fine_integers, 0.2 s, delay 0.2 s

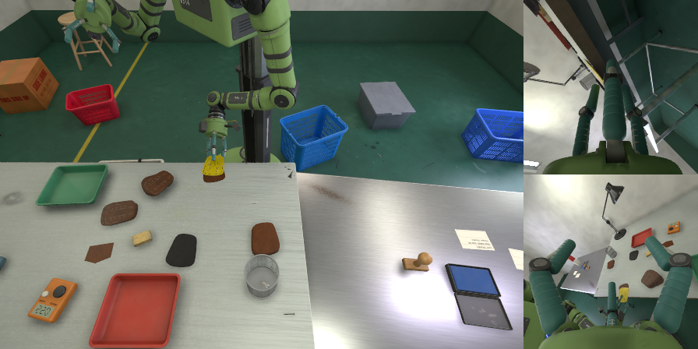R 407 -43 407, 45 89 -7, 89 -45 -11, 102. L 266 171 -5, 62 63 -46, -32 -33 -89, 44. Camera 563 709 681, -43 -43 -80, -71 71 0
40721,-4271,40690,-16326,-8890,-14205,10194,26616,17085,-451,-19266,7887,-4815,4365

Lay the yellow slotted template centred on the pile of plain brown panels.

40698,-4288,40697,-16325,-8893,-14212,10192,26597,17113,191,-19277,7890,-4819,2452
